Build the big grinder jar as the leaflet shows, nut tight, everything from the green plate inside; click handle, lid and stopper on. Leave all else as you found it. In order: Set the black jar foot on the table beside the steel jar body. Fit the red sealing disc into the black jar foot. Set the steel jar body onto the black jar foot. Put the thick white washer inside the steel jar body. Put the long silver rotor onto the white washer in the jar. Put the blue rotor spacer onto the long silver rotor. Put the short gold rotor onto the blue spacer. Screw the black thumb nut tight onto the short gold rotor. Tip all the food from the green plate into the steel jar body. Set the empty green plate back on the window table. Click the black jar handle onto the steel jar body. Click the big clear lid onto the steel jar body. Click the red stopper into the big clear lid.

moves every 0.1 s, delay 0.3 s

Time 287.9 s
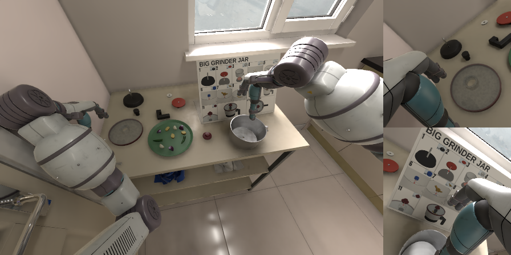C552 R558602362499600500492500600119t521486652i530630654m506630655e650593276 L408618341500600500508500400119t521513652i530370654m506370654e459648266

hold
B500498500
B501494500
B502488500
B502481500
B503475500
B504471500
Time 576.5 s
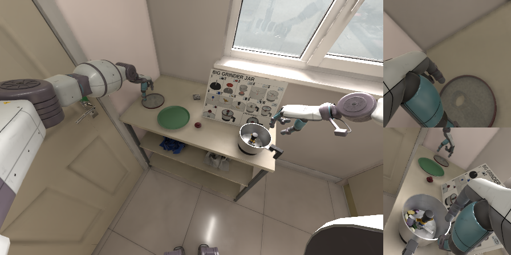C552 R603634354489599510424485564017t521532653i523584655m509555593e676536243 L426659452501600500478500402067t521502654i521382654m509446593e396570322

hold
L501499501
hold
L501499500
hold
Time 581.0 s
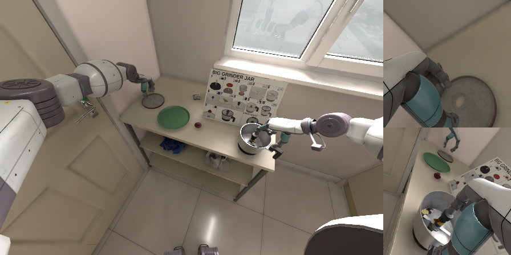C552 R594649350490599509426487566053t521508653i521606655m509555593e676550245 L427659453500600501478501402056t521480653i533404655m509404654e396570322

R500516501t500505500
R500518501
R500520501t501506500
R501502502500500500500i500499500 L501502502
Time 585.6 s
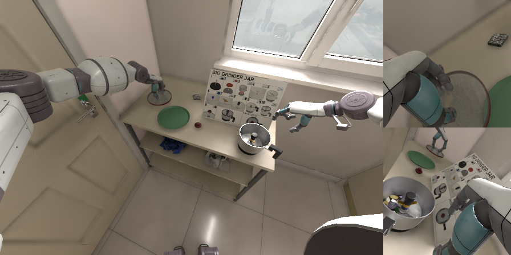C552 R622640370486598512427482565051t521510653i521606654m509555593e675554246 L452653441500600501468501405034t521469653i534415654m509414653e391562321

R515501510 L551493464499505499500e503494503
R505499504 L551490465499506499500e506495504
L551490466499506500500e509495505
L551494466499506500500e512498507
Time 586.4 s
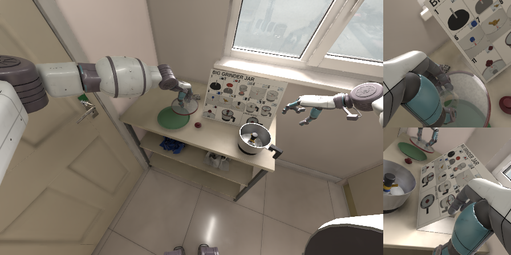C552 R635640378487598512427483566051t521510653i521606654m509555593e673565249 L497645411500600501452500412034t521469653i534415654m509414653e396556324

L550493466499506500500e523500511
L550492467499506500500e525499511
L551492467500506500500t503475493i497514497e528500510
L551493465500506500500e530501510
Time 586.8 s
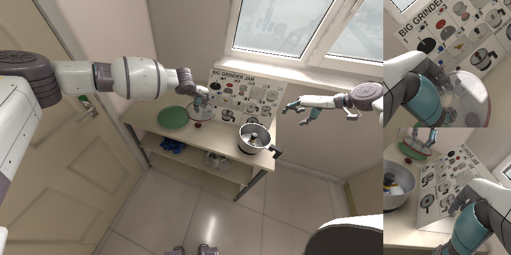C552 R635640378487598512427483566051t521510653i521606654m509555593e673565249 L519642396500600500445500417034t521469653i534415654m509414653e404555328

L551492466499505499500e532500510
L551493466499505499500e534500510
L551494466500506500500e536501510
L551494466500506500500e538501508
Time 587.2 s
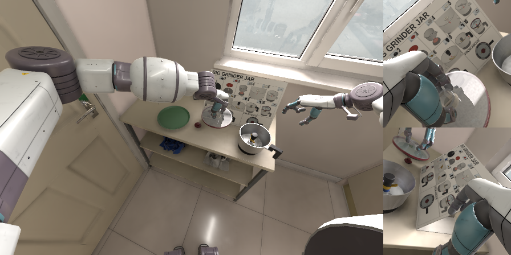C552 R635640379487598512427483566051t521510653i521606654m509555593e673565249 L542639382500600500438500422034t521469653i533415654m509414653e417555333

L551495466500506500500e540502507
L550495467500506499500e541502505
L546501468500505499500e539505504
L540503473500504500500
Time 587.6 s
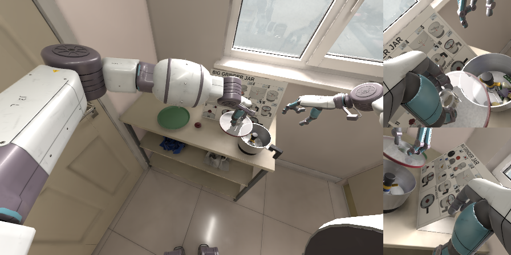C552 R635640378487598512427483566051t521510653i521606654m509555593e673565249 L564636368500600500431500427034t521469653i533415654m509414653e434555337

L528508482500503500500
L516510490500502499500
L505508496
L501503498500501499500
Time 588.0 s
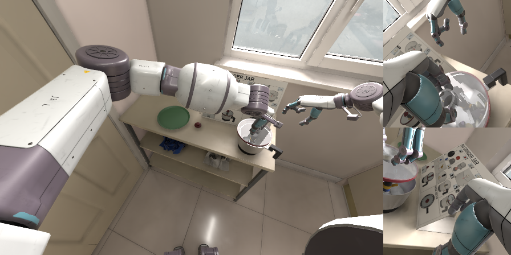C552 R635640378487598512427483566051t521510653i521606654m509555593e673565249 L581638356500600500427500432034t521469653i533415654m509414653e449558338

hold
hold
L500500500
hold
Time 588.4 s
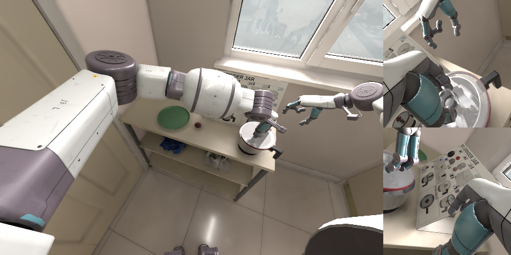C552 R635640378487598512427483566051t521510653i521606654m509555593e674565249 L583640355501600500426501433034t521469653i533415654m509414653e451560338

hold
L499500500
hold
L499499500500500501500
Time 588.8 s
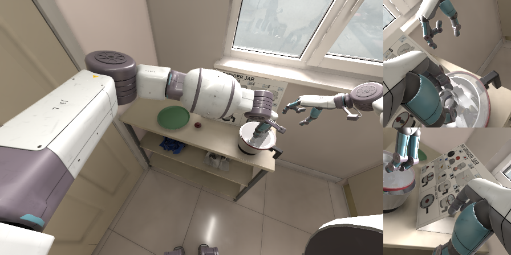C552 R635640378487598512427483566051t521510653i521606654m509555593e673565249 L583640355501600500426501433034t521469653i533415654m509414653e450560338

L500499500
hold
L500501500
L500502502
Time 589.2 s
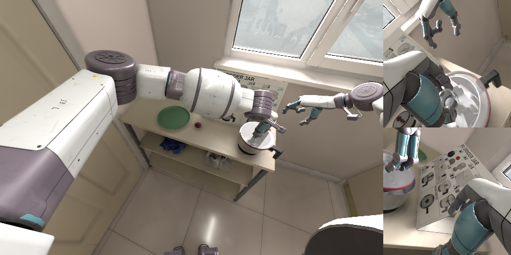C552 R635640378487598512427483566051t521510653i521606654m509555593e673565249 L583640355500600500426500433034t521469653i533415654m509414653e450560338

L500503504501500499500
L501503505
L501503505
L501503504
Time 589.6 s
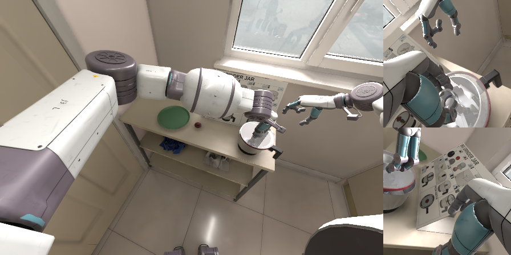C552 R635640378487598512427483566051t521510653i521606654m509555593e673565249 L583641356501600500426501433034t521469653i533415654m509414653e450560338

L500503504
L500503504
L500503504501500499500
L501503504
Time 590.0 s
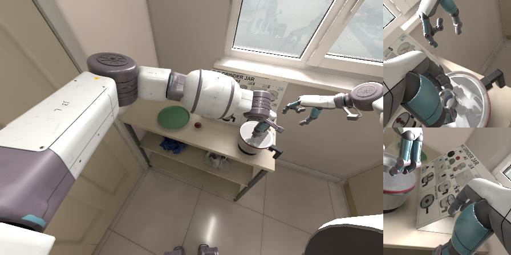C552 R635640378487598512427483566051t521510653i521606654m509555593e673565249 L583642358501600501426501433034t521469653i533415654m509414653e451562337

L500504504
L500504502e502499500
L500505500
L500505500
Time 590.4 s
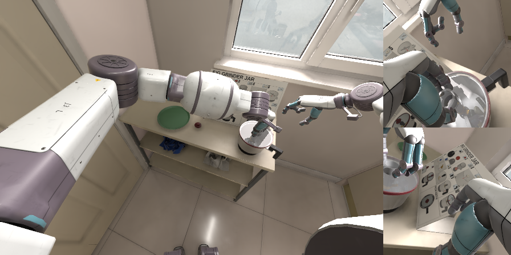C552 R635640378487598512427483566051t521510653i521606654m509555593e673565249 L583644360502600502426502433034t521469653i533415654m509414653e451563337

L500506500
L500504500
R500500500 L500500500
hold
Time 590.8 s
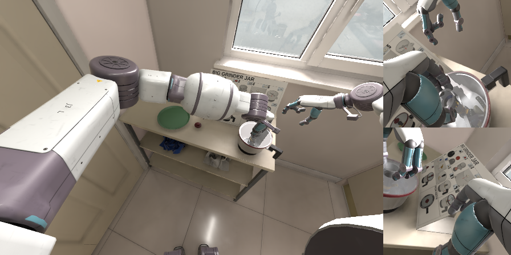C552 R635640378487598512427483566051t521510653i521606654m509555593e673565249 L583646360502600501426502433034t521469653i533415655m509414654e451564337

hold
hold
hold
hold
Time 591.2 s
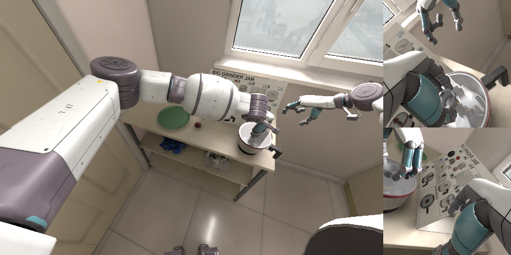C552 R635640378487598512427483566051t521510653i521606654m509555593e673565249 L583646360501600501426502433034t521469653i533415655m509414654e451564337

hold
L500501500
L500504500
L500506500
L500508500
L500510500
L500513500
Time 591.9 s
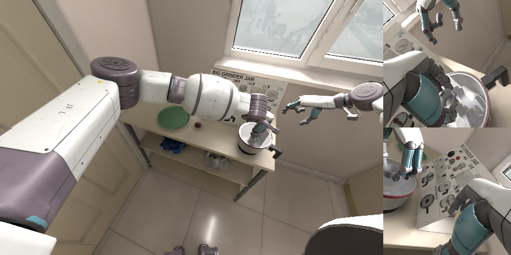C552 R635640378487598512427483566051t521510653i521606654m509555593e674565249 L583646360501600501426502433034t521469653i533415655m509413654e452564337

L500515500
L500517500
L500519501
L500521501
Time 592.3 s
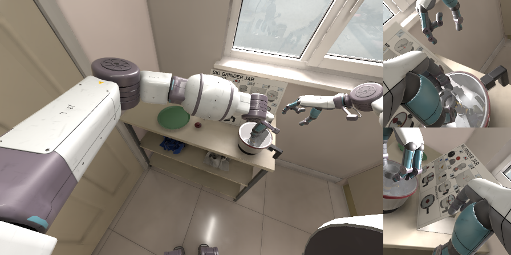C552 R635640379487598512427483566051t521510653i521606654m509555593e674565250 L584647360501600501426501433034t521468652i533415655m508413654e452565338

R502502502 L501501501500500500500
L501501501501500500500
L501502501
hold
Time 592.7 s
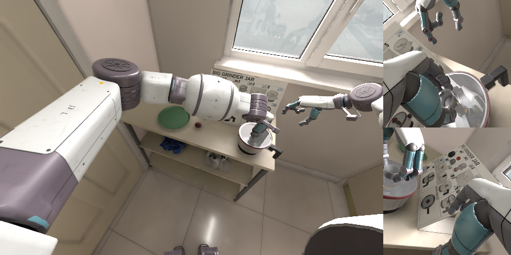C552 R635641378487599512427483566051t521510653i521606654m509555593e674565250 L584647360501600499426500433034t521469652i533415654m508413654e452565338

hold
hold
hold
Lt502483496i499509498m500508498
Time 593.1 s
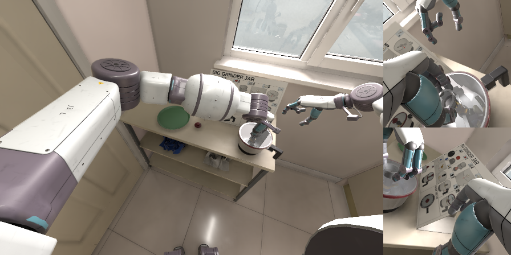C552 R635640378487598512427483566051t521510653i521606654m509555593e674564249 L584646360501600501426501433034t521469652i533415654m508414654e452565337

L499502499501500499500t500496500i500502500m500502500
Lt500501500i500499500m500499500
hold
Lt500501500
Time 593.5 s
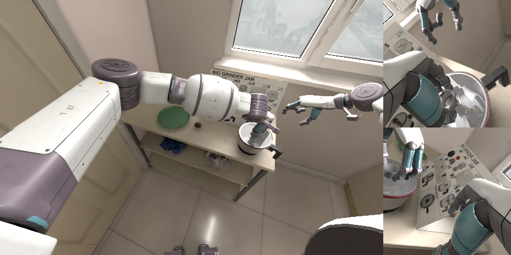C552 R635640378487598512427483566051t521510653i521606654m509555593e673565249 L583647360501600501426502433035t521469653i533415655m508413654e451565337

Lt500502500i499500500m500500499
Lt500505500i500497499m500497499
Lt501510501i500491500m500492500
L500502500t501514501i500489500m501489501
Lt501514501i500493500m501494501
Lt501513501i500499500m500499501
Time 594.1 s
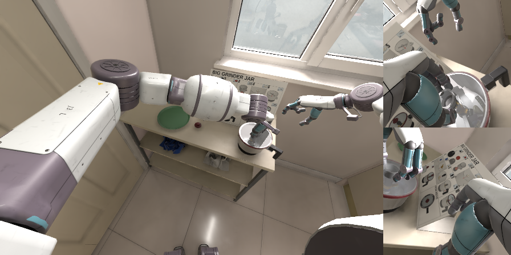C552 R635640378487598512427483566051t521510653i521606654m509555593e673565249 L583647360502600502426502433040t520471652i533411654m508410653e451565337

Lm500502500
L499498499
L499483499e499486502
L493471503t500499500
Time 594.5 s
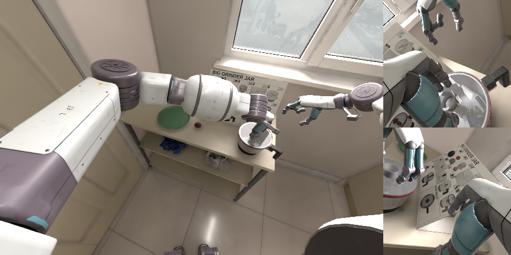C552 R635640378487598512427483566051t521510653i521606654m509555593e673565249 L584646360502600502426502433059t522482653i533403655m509402655e451565337

L474476513500499500500t499495500
L455493521t499494500e459491498
L445507527500498500500e453497496
L443515528500498500500t500497500e453501493
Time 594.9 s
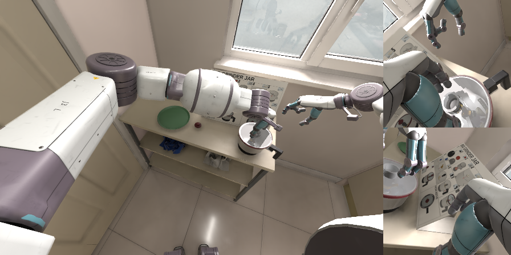C552 R635640378487598512427482566051t521510653i521606654m509555593e673565249 L581638361502600502426503433062t522486654i533404655m509404654e445559338

L444521526499498500500e455506491
L445520526499498500500e457505490
L445521526500498500500e460504489
L445521527500498501500
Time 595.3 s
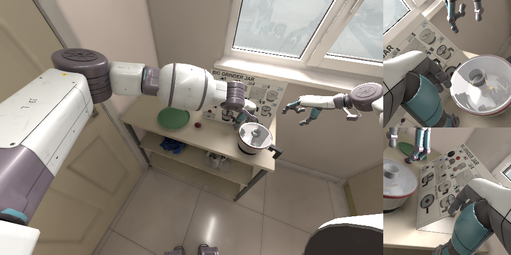C552 R635641378487598512427483566051t521510653i521606654m509555593e674565249 L558642372502600502428503431057t521481654i533404655m509404654e425559335

L445520527500498501500
L445521527500498500500e467503487
L446521526500498500500e471501488
L450518524e475500489
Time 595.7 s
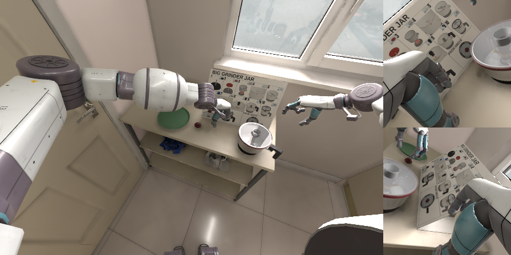C552 R635640378487598512427482566051t521510653i521606654m509555593e673565249 L533650383501600502430502429056t521480654i533404655m509404654e408561329

L459515519500499500500e482500491
R500501500 L470512514
L486505508500499500500
hold
